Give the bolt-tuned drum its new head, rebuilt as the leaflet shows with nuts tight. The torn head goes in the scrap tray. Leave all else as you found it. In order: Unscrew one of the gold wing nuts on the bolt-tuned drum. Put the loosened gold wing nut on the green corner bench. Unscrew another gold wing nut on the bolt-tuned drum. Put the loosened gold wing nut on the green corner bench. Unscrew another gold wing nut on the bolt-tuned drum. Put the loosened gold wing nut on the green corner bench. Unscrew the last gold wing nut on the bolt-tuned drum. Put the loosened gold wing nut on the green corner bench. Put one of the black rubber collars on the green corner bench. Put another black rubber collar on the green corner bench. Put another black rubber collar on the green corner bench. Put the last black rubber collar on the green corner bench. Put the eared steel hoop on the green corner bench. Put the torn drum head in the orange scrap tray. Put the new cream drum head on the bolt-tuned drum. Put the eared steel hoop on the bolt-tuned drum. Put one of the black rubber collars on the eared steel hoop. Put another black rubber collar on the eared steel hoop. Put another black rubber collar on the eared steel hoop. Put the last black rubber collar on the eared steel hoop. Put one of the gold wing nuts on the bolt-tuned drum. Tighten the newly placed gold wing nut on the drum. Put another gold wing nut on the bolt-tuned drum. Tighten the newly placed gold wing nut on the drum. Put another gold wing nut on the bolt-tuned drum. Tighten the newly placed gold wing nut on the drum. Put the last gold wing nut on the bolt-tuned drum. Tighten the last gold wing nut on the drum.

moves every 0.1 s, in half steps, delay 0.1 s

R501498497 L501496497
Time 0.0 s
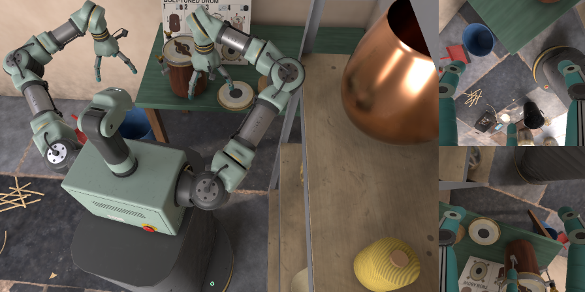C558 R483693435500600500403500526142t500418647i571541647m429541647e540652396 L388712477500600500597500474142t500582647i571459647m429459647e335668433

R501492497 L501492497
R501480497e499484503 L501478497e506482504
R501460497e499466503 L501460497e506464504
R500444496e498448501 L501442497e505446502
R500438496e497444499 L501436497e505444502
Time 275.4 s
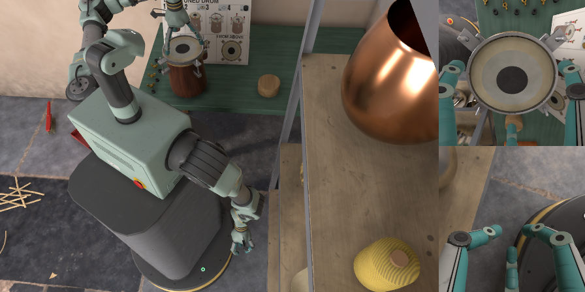C558 R512876336501591458406515530036t500474646i522513647m478513647e517754346 L454703504499600500462500592142t500582647i572459646m429459646e386657491

L489490506t500488500i489507500m511506500
L480488516500504500500t500489500i490506500m510506500
L471488526500506500500t500491499i491505499m509505499
L462492535500510500500t500494500i490506500m510506500
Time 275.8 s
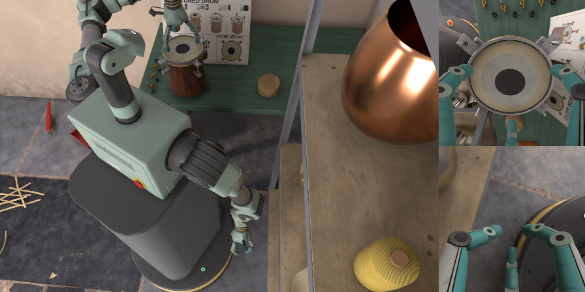C558 R512876336501591458406515530036t500474646i522513647m478513647e517754346 L451702506499600500464500593121t500569647i559466647m441466647e384656491

L455496544500510500500t500495500i490506500m510506500
L450498548500512500500t500495500i489506500m511506500
L447500552500512500500t500493500i490506500m510506500
L445500552500512500500t500492500i490506500m510506500
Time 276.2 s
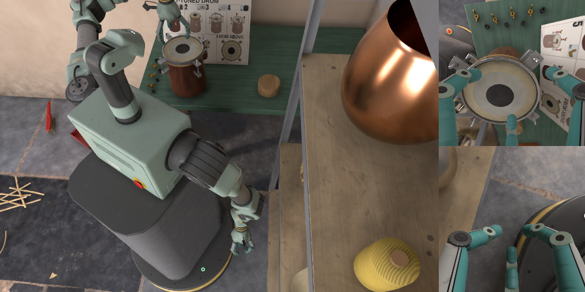C558 R512876336501591458406515530036t500474646i522513647m478513647e517754346 L443702515499600499471501596097t500562647i547473647m453473647e378655490

L445500552500512500500t500492500i490506498m510506498
L445500552502512499500t500492500i490506494m510506494
L447500552502512499500t500491499i490506490m510506490
L447502552503512501500t500491500i489506488m511506488
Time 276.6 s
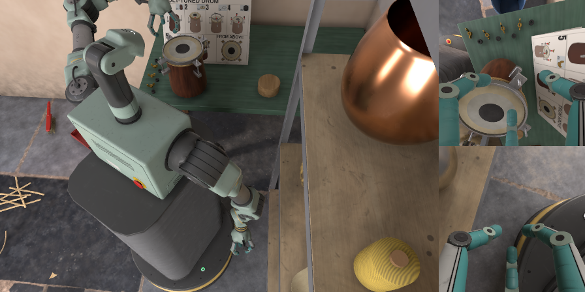C558 R512876336501591458406515530036t500474646i522513647m478513647e517754346 L433702524500600499478501597070t500551647i534481641m466481641e373654489

L447506552501512502500t500488495i490506492m510506492
L446510550501512502500t500488491i491505495m509505495
L448518549500512500500t500488488i497501498m503501498
L449526547502512499500t500488490i497502499m503502499
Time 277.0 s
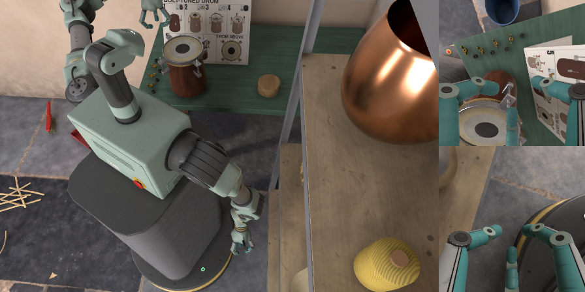C558 R512876336501591458406515530036t500474646i522513647m478513647e517754346 L423704534499600499485501599044t500536638i524487633m477486633e371655488

L452534543502512499500t500491494i498501500
L457542539502512499500t500493498
L462548535500512500500t500502503i495503498m505503498
L469556531500514500500t500507503i499500500m501500500
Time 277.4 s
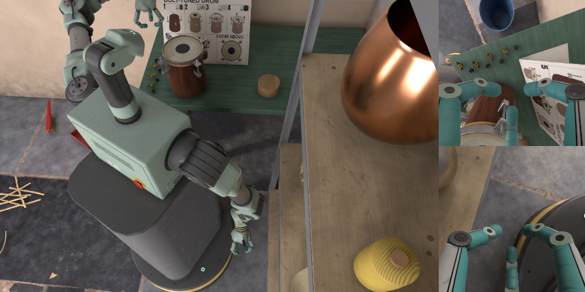C558 R512876336501591458406515530036t500474646i522513647m478513647e517754346 L416712541500600499492501600035t500527633i521488632m479488632e370658488

L473562525501514502500t500500499
L478566521503512501500t500495497i502499501
L482568515502512499500t500493498
L485570512502512499500
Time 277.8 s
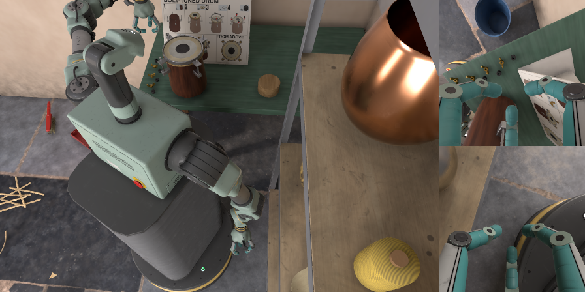C558 R512876336501591458406515530036t500474646i522513647m478513647e517754346 L411724546499600500500500600034t500526633i521488632m479488632e370664489

L489570506500512500500
L491572505500512500500
L496572501500512500500
L497574499502512499500
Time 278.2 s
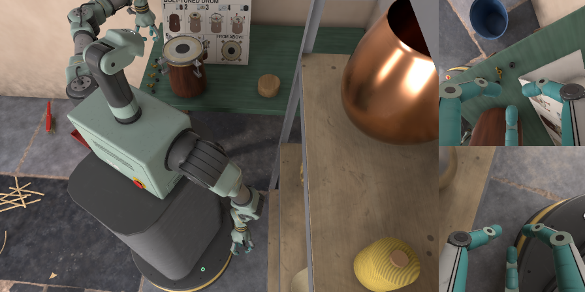C558 R512876336501591458406515530036t500474646i522513647m478513647e517754346 L409737548500600499508501600033t500525633i522488632m479488632e371671489

L501574497502512499500
L500572496502512499500
L501568497500512500500
L499564496500510500500
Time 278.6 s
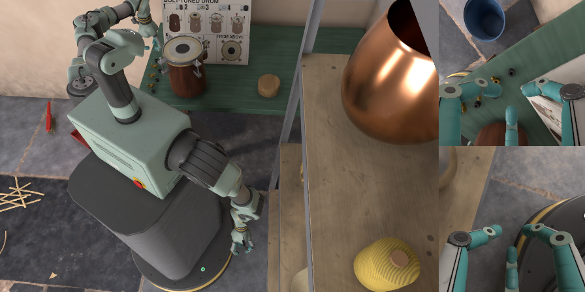C558 R512876336501591458406515530036t500474646i522513647m478513647e517754346 L409750548500600500515501599033t500525633i522488632m479488632e372678489

L501558497500510500500
L500550496502508499500
L501542497502508499500
L499532498
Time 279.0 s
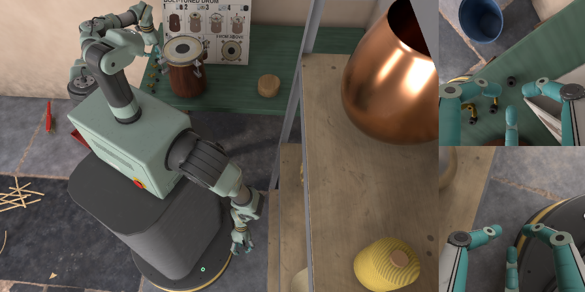C558 R512876336501591458406515530036t500474646i522513647m478513647e517754346 L409760548500600500520500598033t500525633i522488632m479488632e374683489

L499526498500504500500
L501518497
hold
hold
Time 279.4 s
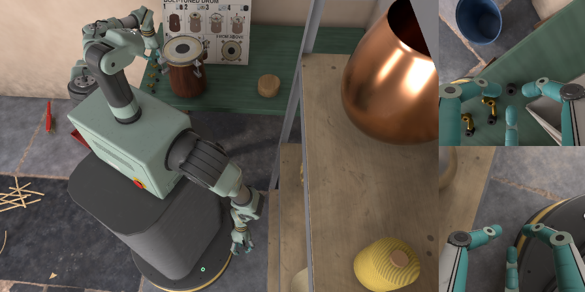C558 R512876336501591458406515530036t500474646i522513647m478513647e517754346 L409765548500600499522501597033t500525633i522488632m479488632e376685489

hold
L496504495t500498500i498501500m501501500
L493512494t500490500i491505500m509505500
L493518494t500499499i498501499m502501499
L497518497t500499500i498501500m501501500
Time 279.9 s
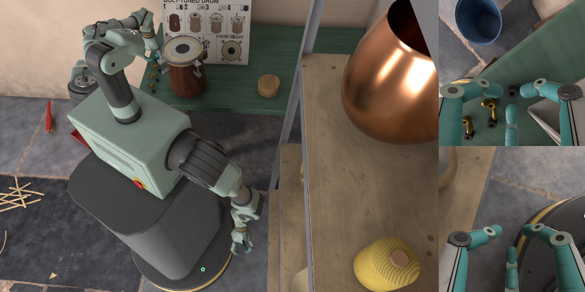C558 R512876336501591458406515530036t500474646i522513647m478513647e517754346 L409767547500600500522501597022t500519633i517490632m484490632e376687489

L501512497t500497500i496502500m504502500
Lt500497500i496502501m503502501
Lt500496500i496502500m504502501
Lt500499499i499501499m501501499
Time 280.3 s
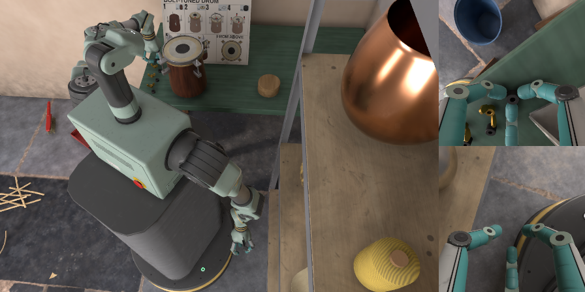C558 R512876336501591458406515530036t500474646i522513647m478513647e517754346 L409769547500600499522501598018t500518633i514492633m486492633e377688489

L499490496t500497498i496502497m504502497
L499484496t500500499i499501500m501501500
L499478496t500499500i497502499m503502499
L501476497t500497499i495503498m505503498
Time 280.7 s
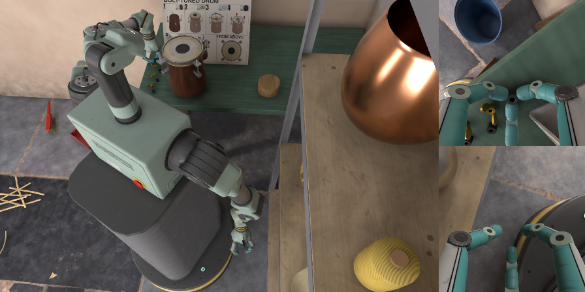C558 R512876336501591458406515530036t500474646i522513647m478513647e517754346 L409767547500600500522500597015t500517632i513493632m487492632e376687489

L501480497i495503497m505503497
Lt500496498i495503497m505503497
hold
hold
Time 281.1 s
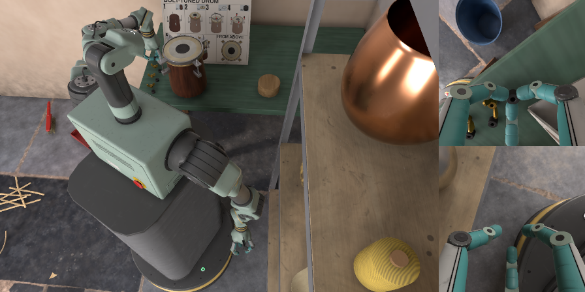C558 R512876336501591458406515530036t500474646i522513647m478513647e517754346 L409765547500600500522501598013t500516632i512493632m488493632e375686489

L500472496500504500500i497502498m503502498
L500446496502508499500
L501410497502514499500t500497499
L499388496501518502500
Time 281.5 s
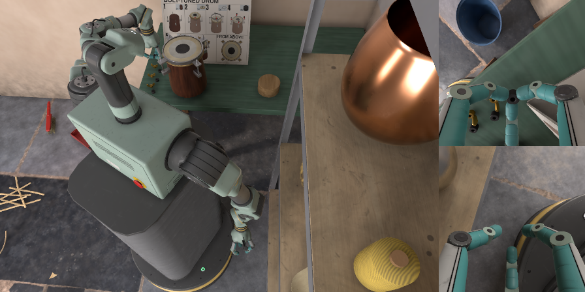C558 R511876336501591458406515530036t500474646i522513647m478513647e517754346 L409758547500600500526500597013t500516632i512493632m488493632e372682489

L501372497500520500500
L503366497500522500500
L509366495500522500500
L516368490498522501500
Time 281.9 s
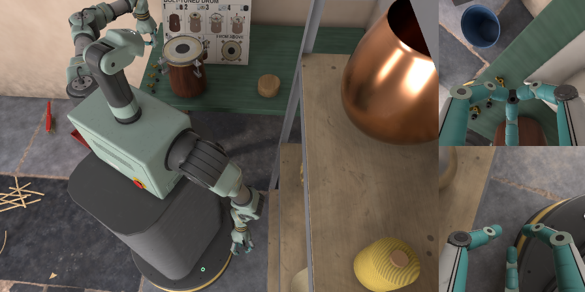C558 R512876336501591458406515530036t500474646i522513647m478513647e517754346 L409736547500600501538499592013t500516632i512493632m488493632e369670489

L530372483498522501500t500496498i496503498m504503498
L545378477500522500500
L565390469501522502500
L582406463501522502500t500497498i497503498m504503497
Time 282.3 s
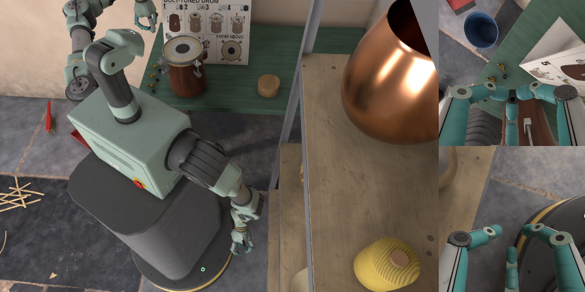C558 R512876336501591458406515530036t500474646i522513647m478513647e517754346 L416715544500600501550499587013t500516632i512493632m488493632e371659489

L599426455498522501500
L608444452500522500500i498502498
L615464447500522500500m503502498
L619480446500522500500t500497498
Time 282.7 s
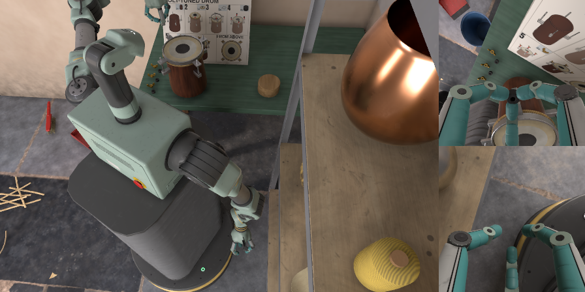C558 R512876336501591458406515530036t500474646i522513647m478513647e517754346 L434705537500600501561500579013t500516632i512493632m488493632e381652490

L620490445500522500500i497502498
L620496445499522498500i496503498m504503498
L621498447499522498500i496503497m504503497
L617500448499520498500t500496498
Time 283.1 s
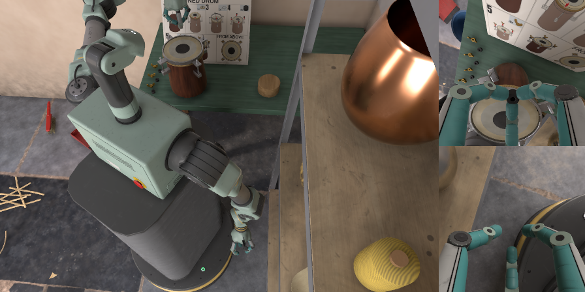C558 R512876336501591458406515530036t500474646i522513647m478513647e517754346 L455704528500600500571500570013t500516632i512494632m488493632e395651491

L606500452500518500500
L589502459500516500500
L563510468500512500500
L541516478500510500500
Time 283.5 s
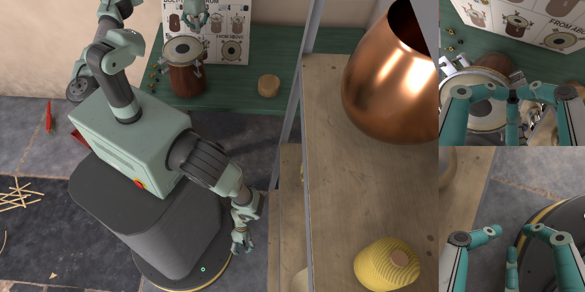C558 R512876336501591458406515530036t500474646i522513647m478513647e517754346 L472705521500600500578500562013t500516632i512494632m488493632e409651490

L519514489
L507506495
L499500498501500497500
hold
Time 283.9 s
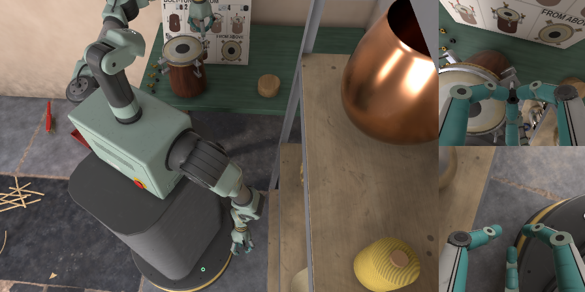C558 R512876336501591458406515530036t500474646i522513647m478513647e517754346 L475707520500600500580500560013t500516632i512494632m488493632e411652490

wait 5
L497496499
hold
hold
L497498497
hold
hold
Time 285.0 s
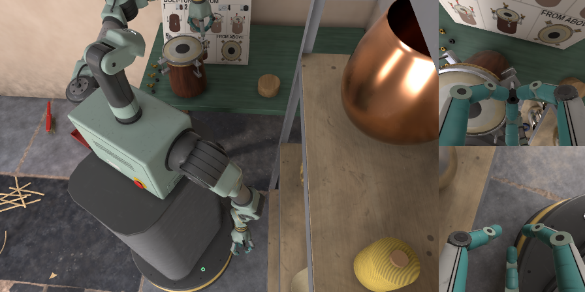C558 R512876336501591458406515530036t500474646i522513647m478513647e517754346 L474707520500600500580500561013t500516632i512494632m488493632e410652490

L499504496
L499512496499500503500
L499516496
L499516498
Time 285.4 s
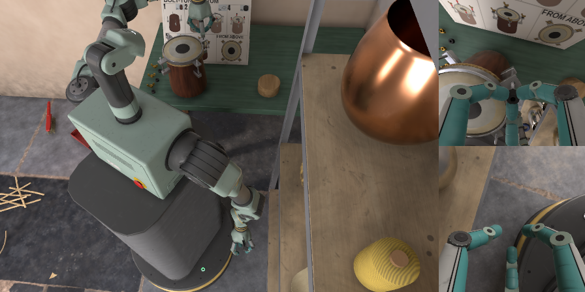C558 R512876336501591458406515530036t500474646i522513647m478513647e517754346 L474708520500600500580500561013t500516632i512494632m488493632e411653490

L499514498
L499512498
hold
hold
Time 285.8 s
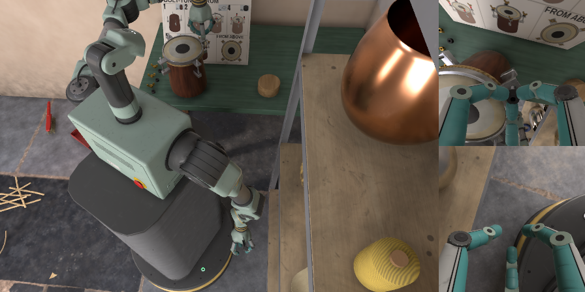C558 R512876336501591458406515530036t500474646i522513647m478513647e517754346 L474711520499600500580501561013t500516632i512494632m488493632e411655490

hold
L499508496
L497518497
L497524497
L499518498i498503498m503503498
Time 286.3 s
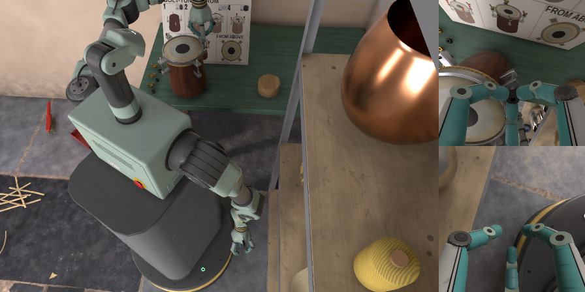C558 R512876336501591458406515530036t500474646i522513647m478513647e517754346 L474713519499600500580501560013t500516632i512494632m488493632e410656490

hold
L499502498
hold
hold
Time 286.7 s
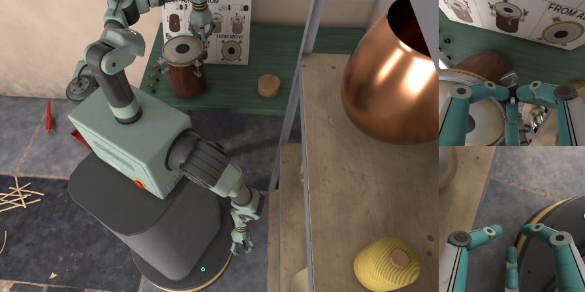C558 R512876336501591458406515530036t500474646i522513647m478513647e517754346 L474715519499600500580501561013t500516632i512494632m488494632e410657491

L499498498t500498499i498501499m502501499
Lt500500501i499500500m501500500
Lt500502500i501499500m499499500
Lt500503500i503499500m497499500
Lt500504500i504498500m496498500
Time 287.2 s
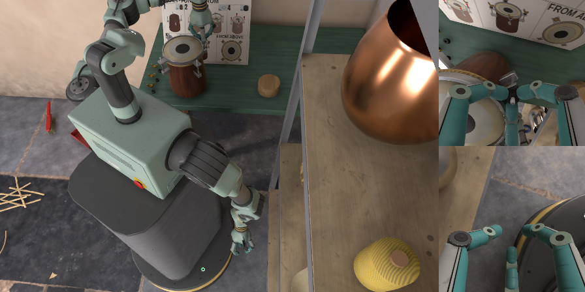C558 R512876336501591458406515530036t500474646i522513647m478513647e517754346 L474715520499600500580501561016t500518632i513493632m487493632e411657491

Lt500508500i508495500m492495500
Lt500506500m493495500
Li506496501m493495501
Li504496501
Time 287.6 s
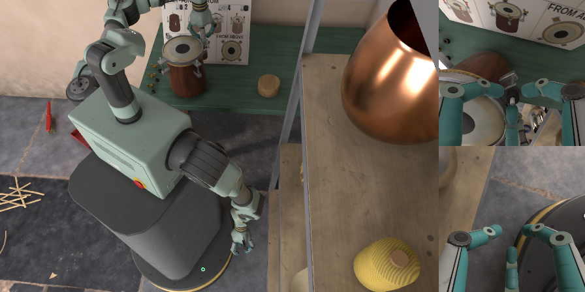C558 R512876336501591458406515530036t500474646i522513647m478513647e517754346 L475715520499600500580501561032t500525632i521489632m479489632e411657491

Li503497501m497497501
L497484497
L495462498
L473446501500498500500
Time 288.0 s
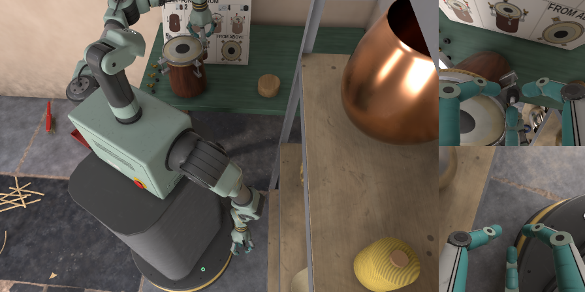C558 R512876336501591458406515530036t500474646i522513647m478513647e517754346 L474713520499600500580501560037t500525632i523486633m476486633e410656490

L435450509500494500500i499501500m501501500
L395464515500490500500m502502500e409490508
L371480520500486500500i498501500
L363486523500486500500
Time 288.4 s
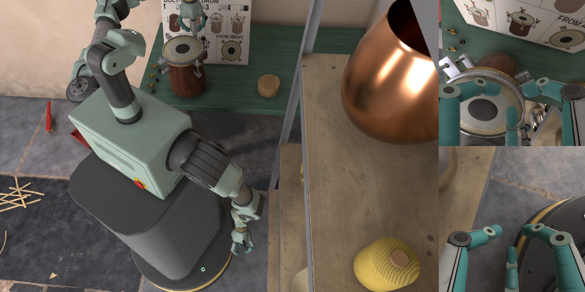C558 R512876336501591458406515530036t500474646i522513647m478513647e517754346 L460706522499600500576501564035t500525632i522487633m478487633e397653491

L363490523500486500500
L367500521500488500500
L370514518500488500500
L378540517500488500500
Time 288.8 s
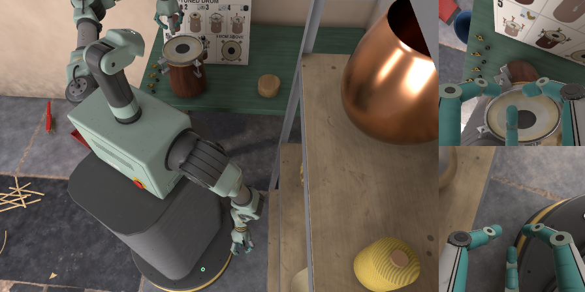C558 R512876336501591458406515530036t500474646i522513647m478513647e517754346 L436707526500600500571500570034t500525632i522487633m478488633e376654489

L390564515500488500500
L411590512498486501500
L433608510500486500500
L455622506501486502500
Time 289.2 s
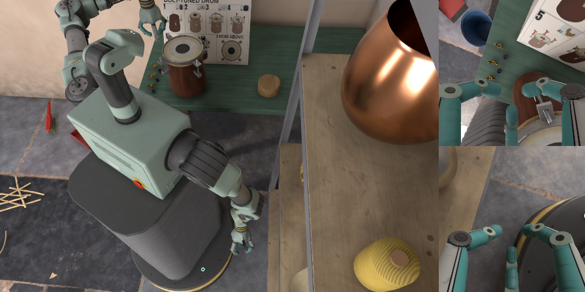C558 R511876336501591458406515530036t500474646i522513647m478513647e517754346 L419721529500600499565501576034t500525632i521487633m478488633e363662487

L473628501501488502500
L487630499500488500500
L493630498500488500500
L499622498502488499500
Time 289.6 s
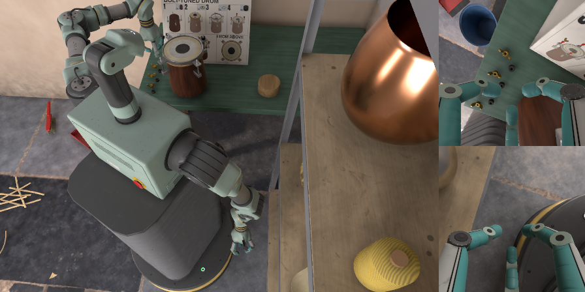C558 R512876336501591458406515530036t500474646i522513647m478513647e517754346 L416744529499600499559501581034t500525632i521487633m478488633e362673486

L499610498502490499500
L501590497502492499500
L500568496502494499500
L500544496
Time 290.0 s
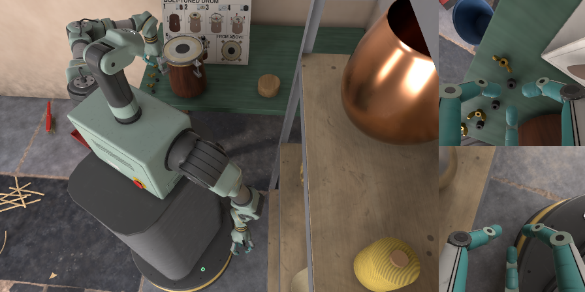C558 R512876336501591458406515530036t500474646i522513647m478513647e517754346 L416762529499600499555501584034t500525632i521487633m478488633e364682486

hold
L501504497500500500500
hold
hold
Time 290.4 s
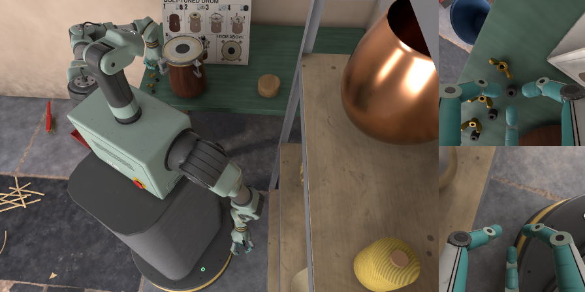C558 R512876336501591458406515530036t500474646i522513647m478513647e517754346 L416765529499600500554501584034t500525632i521487633m478488633e365683486

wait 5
L499504496t500493500i493504500m508504500
L498512494t500500499i499501499m502501499
L497520492t500498499i496503498m504502498
L500520494t500497500i496503500m505503500
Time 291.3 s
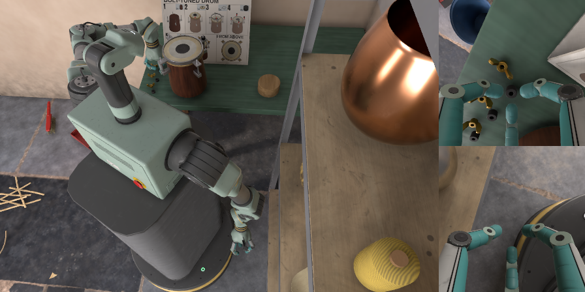C558 R512876336501591458406515530036t500474646i522513647m478513647e517754346 L415766529499600499554501584027t500522632i518489632m482490632e365684486

Lt500497501i497502501m504502501
L501504497t500497501i497502501m503502501
Lt500496500i497502500m502501500
L499496498t500496500i497501500
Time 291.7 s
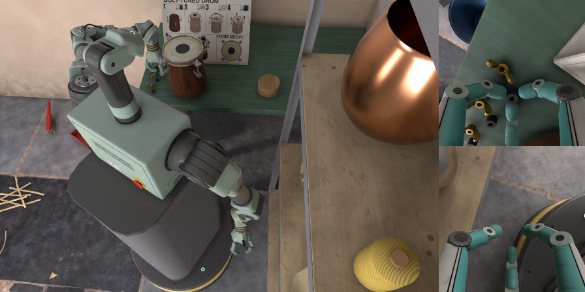C558 R512876336501591458406515530036t500474646i522513647m478513647e517754346 L415769529499600499554501584019t500519633i515492633m486492633e365685486

L499490498t500500499i499500499m502501499
L499484498t500499498i496502497m504503497
L501478497t500497497i494504495m507504495
L501476497
